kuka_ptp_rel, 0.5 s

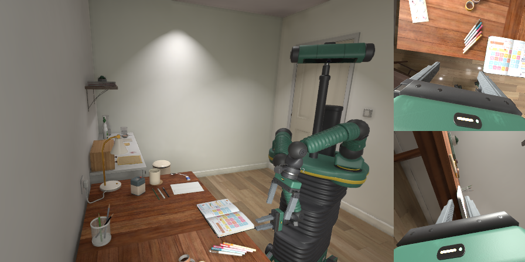R joints -25 100 22 81 39 -105 -106, 560 -31 7, 94 -35 0, 0 0 100, 34. L joints 19 55 49 69 -42 58 4, 660 113 212, 22 -10 -97, -42 -91 0, 110. Torso joints 631. Base. Camera 1472 509 724, -64 -73 -22, -76 65 2

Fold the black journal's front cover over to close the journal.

R: PTP_REL {A1 1.75, A2 -0.15, A3 -2.51, A4 -4.57, A5 -1.80, A6 5.63, A7 -1.09}
R: GRIP(8.0)
L: PTP_REL {A1 0.08, A2 -0.08, A3 0.02, A4 0.15, A5 0.01, A6 -0.07, A7 0.02}
